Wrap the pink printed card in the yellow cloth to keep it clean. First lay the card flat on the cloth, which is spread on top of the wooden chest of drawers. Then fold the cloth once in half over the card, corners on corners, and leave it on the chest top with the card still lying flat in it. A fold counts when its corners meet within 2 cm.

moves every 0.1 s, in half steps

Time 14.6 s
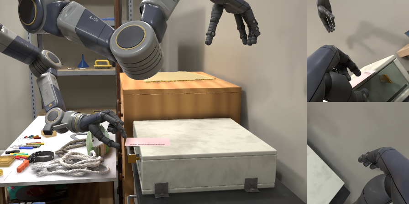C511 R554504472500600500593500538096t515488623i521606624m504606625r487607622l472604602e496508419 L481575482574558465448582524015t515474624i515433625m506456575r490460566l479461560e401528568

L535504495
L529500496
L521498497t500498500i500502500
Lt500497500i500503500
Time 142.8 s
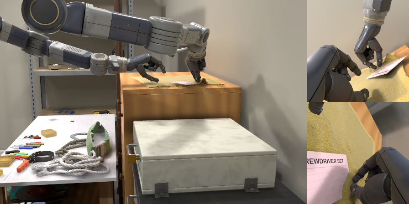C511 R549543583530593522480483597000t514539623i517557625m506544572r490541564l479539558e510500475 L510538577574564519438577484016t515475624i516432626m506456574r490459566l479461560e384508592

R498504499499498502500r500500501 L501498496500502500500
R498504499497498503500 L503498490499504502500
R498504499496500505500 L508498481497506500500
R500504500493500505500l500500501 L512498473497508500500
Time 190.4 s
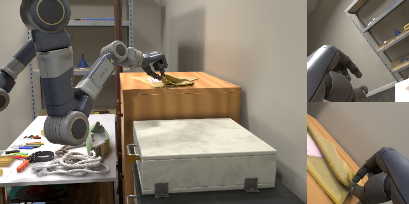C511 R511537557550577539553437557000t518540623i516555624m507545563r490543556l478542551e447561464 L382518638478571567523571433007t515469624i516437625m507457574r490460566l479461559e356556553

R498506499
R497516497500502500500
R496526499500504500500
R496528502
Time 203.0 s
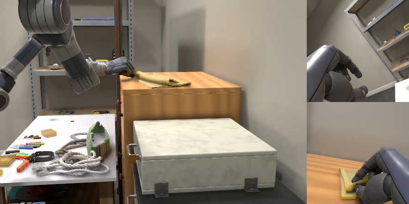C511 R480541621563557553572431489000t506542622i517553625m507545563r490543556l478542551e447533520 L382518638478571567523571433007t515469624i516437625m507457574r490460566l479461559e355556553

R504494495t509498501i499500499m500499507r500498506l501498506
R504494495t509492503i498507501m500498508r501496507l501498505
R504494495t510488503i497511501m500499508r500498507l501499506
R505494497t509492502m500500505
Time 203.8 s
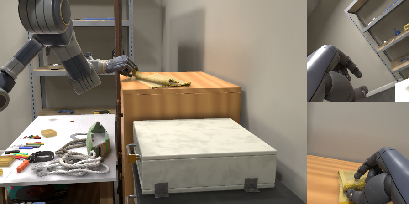C511 R481539620563557553572431489012t516528625i515566626m507543574r490540566l478539560e447533519 L382518638478571567523571433007t515469624i516437625m507457574r490460566l479461559e355556553

R478494489
R472492487
R470482486
R472468487
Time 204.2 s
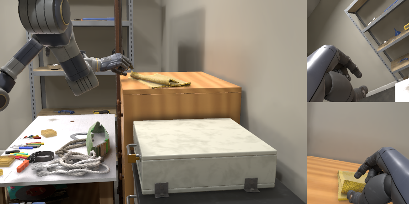C511 R475536618563557553572431489014t515526625i515567626m507543574r490540566l478539560e446534519 L382518638478571567523571433007t515469624i516437625m507457574r490460566l479461559e355556553

R480454489
R491444492
R497448495
R501462496
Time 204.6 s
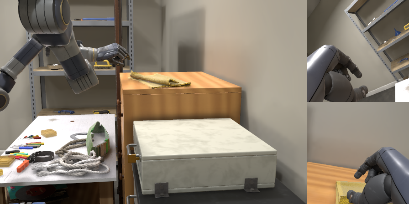C511 R473526618563557553572431489014t515526625i515567626m507543574r490540566l478539560e446533520 L382518638478571567523571433007t515469624i516437625m507457574r490460566l479461559e355556553

R503478497
hold
hold
hold
R507498488499498504500i500501500
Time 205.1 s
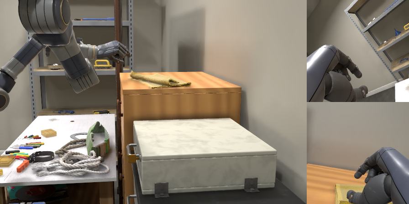C511 R473524618563557553572431489014t515526625i515567626m507543574r490540566l478539560e446532520 L382518638478571567523571433007t515469624i516437625m507457574r490460566l479461559e355556553

R519494477498496512500t500498500i500503500
R537490458497494523500t500497500i500504500e533524473
R554486441495492532500i500503500
R567484431492488538500t500496500i500504500
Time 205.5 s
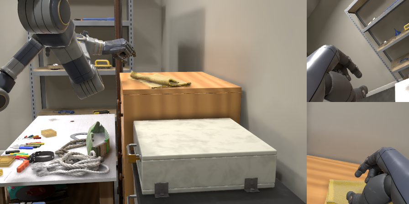C511 R480523610550567554582443494018t515524625i515570626m507543574r490540566l478539560e452538514 L382518638478571567523570433007t515469624i516437625m507457574r490460566l479461559e355556553

R570482428488486540500i500502500
R570482428485484540500t500494500i500505500
R570486428485484537500t500498500i500502500
R566494430484484529500t500494500i500506500
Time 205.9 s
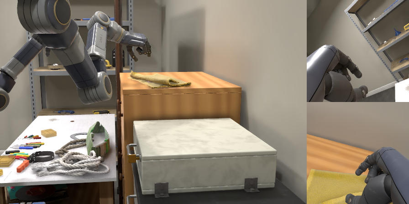C511 R495521594521584551595471509025t515519625i515575626m507543574r490540566l478539560e459541509 L382518638478571567523571433007t515469624i516437625m507457574r490460566l479461559e355556553

R561504431484482523500t500498500i499502500
R562514434483482517500t501494500i500506500
R560520436483484512500t500498500i500502500
R558522436482484509500t500494500i500506500e536502472
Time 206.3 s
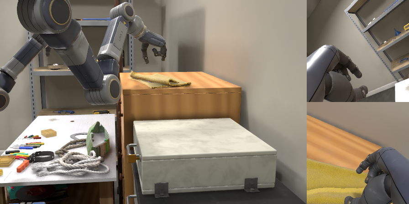C511 R508524579503591541596486524032t515514625i515580626m507543574r490540566l478539560e466542504 L382518638478571567523571433007t515469624i516437625m507457574r490460566l479461559e355556553

R558520436485482509500t500497500i500503500
R554518441486482507500t500494500i500506500
R549518447485484506500
R535512461489490504500t500496500
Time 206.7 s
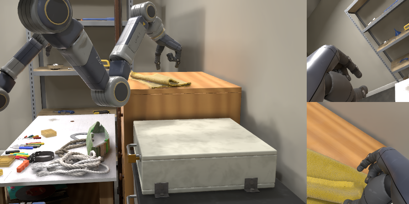C511 R519528566493595530592495538041t515509625i515586626m507543574r490540566l478539560e473541498 L382518638478571567523571433007t515469624i516437625m507457574r490460566l479461559e355556553

R519506477495494503500
R507502488
R501500496
hold
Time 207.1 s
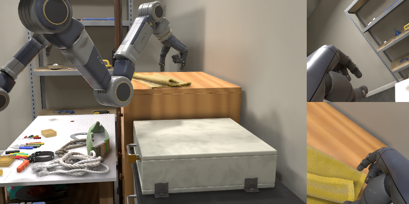C511 R522529563490596528591498540043t515507625i515586626m507543574r490540566l478539560e474541497 L382518638478571567523571433007t515469624i516437625m507457574r490460566l479461559e355556553

R498500499498500499500
R498500499t500499500i500502500
R497504500502500501500
R495512503502498504500t500497500i500504500
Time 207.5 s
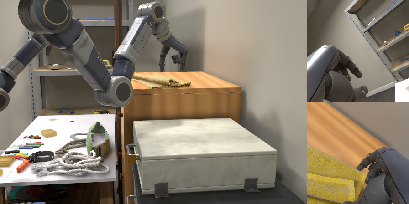C511 R522530563490596527591498540044t515506625i515588626m507543574r490540566l478539560e474541497 L382518638478571567523571433007t515469624i516437625m507457574r490460566l479461559e355556553

R492520506502498504500
R492524509502498504500t500495500i500504500
R491528511502496507500
R490528510502496507500t500496500i500503500
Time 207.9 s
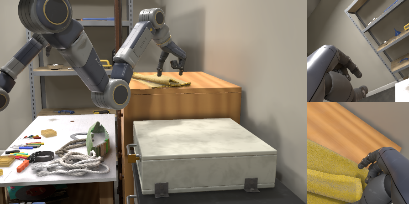C511 R520535566486595528590501543051t515501625i515592626m507543574r490540566l478539560e472543496 L382518638478571567523571433007t515469624i516437625m507457574r490460566l479461559e355556553

R492522506502498504500
R495514503502498504500
R496506502
hold
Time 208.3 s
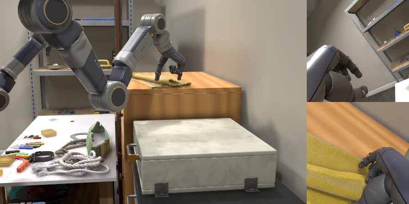C511 R519539567482594529590504544054t515499625i515594626m507543574r490540566l478539560e471544495 L382518638478571567523571433007t515469624i516437625m507457574r490460566l479461559e355556553

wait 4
R498500499
hold
hold
hold
R497502497
R497506497
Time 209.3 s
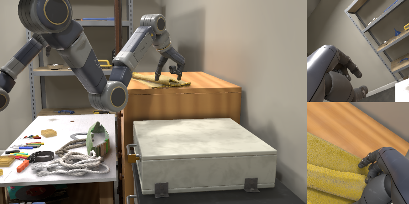C511 R519540567482594529590504544054t515499625i515594626m507543574r490540566l478539560e470545495 L382518638478571567523571433007t515469624i516437625m507457574r490460566l479461559e355556553

R495508496
R494508495
R491506492
R488502490
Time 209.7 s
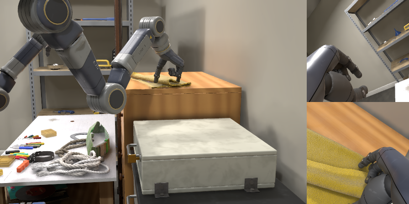C511 R518541567482594529590504544054t515499625i515594626m507543574r490540566l478539560e469546494 L382518638478571567523571433007t515469624i516437625m507457574r490460566l479461559e355556553

R483498489
R483498489
R485500490
R485500490
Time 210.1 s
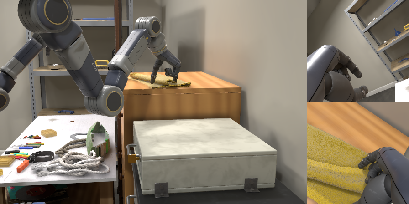C511 R514542565482594529590503544054t515499625i515594626m507543574r490540566l478539560e467548493 L382518638478571567523571433007t515469624i516437625m507457574r490460566l479461559e355556553

R486498491
R491498492
R494498495
hold
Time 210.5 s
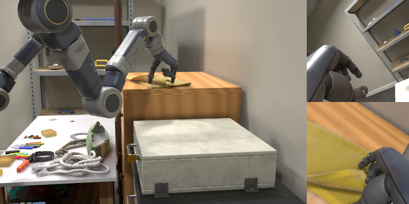C511 R512541564482594529590503544054t515499625i515594626m507543574r490540566l478539560e466548492 L382518638478571567523571433007t515469624i516437625m507457574r490460566l479461559e355556553

hold
R500500497
Rt500505501i500495501r500500499l500500499
Rt501514501i501486501m500500497r500500497l501500497
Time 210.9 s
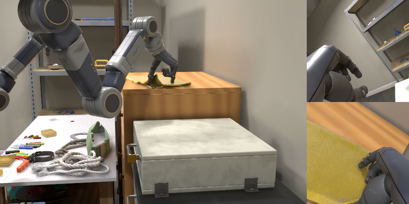C511 R512541564482594529590504544053t515500625i515593626m507543574r490540566l478539560e466548492 L382518638478571567523571433007t515469624i516437625m507457574r490460566l479461559e355556553

R498498499t501522500i501479500
R497494497i501483499m500500497r500500497l501501497
R491490495t500510498m500500497r500500497l501500497
R485488493501500498500t500514497i501487497m500500497r500500497l500500498
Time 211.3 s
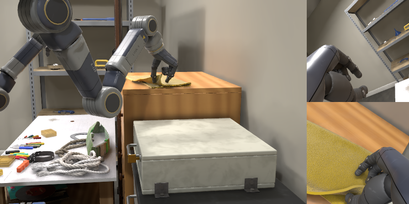C511 R512540563482594529590504544021t516521625i516572626m507543570r490540562l479540556e466548492 L382518638478571567523571433007t515469624i516437625m507457574r490460566l479461559e355556553

R479488491501500496500t499491499i499510499m500500504r500501503l500500502
R475490490502500494500t499479500i499521500l500500503
R482496493t500474501i499526501l500500502
R494498495501500498500t500484500r500500502l500500502
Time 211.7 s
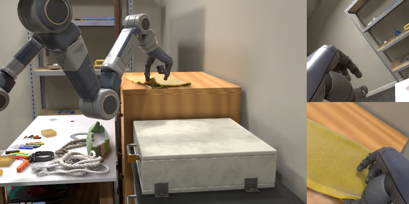C511 R508539562485594530590500544038t515510624i515584626m507543573r490541565l479540558e464550491 L382518638478571567523571433007t515469624i516437625m507457574r490460566l479461559e355556553

hold
hold
hold
R485492493503500497500
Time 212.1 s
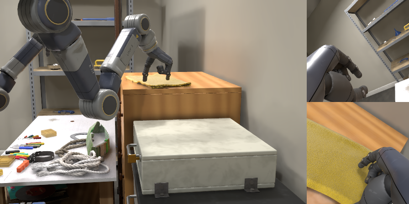C511 R508539562485594530590500544054t515500624i515594626m507543574r490540566l479540559e464550491 L382518638478571567523571433007t515469624i516437625m507457574r490460566l479461559e355556553

R472484487506500492500
R472470487507500488500
R480460489506498487500
R488456490503490487500
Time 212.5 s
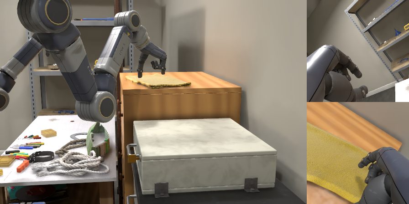C511 R503534560492594534589492544054t515499624i515594626m507543574r490540566l479540559e462551490 L382518638478571567523571433007t515469624i516437625m507457574r490460566l479461559e355556553

R492458488500478487500
R496462486498464490500
R500468484495454491500
R501470483493450489500
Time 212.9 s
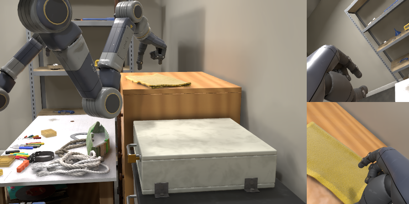C511 R502525557493595531574484565054t515499624i515594626m507543574r490540566l479540559e468548491 L382518638478571567523571433007t515469624i516437625m507457574r490460566l479461559e355556553

R500470482493450489500
R498470483496450489500
R497472485496454489500
R499478486498464490500
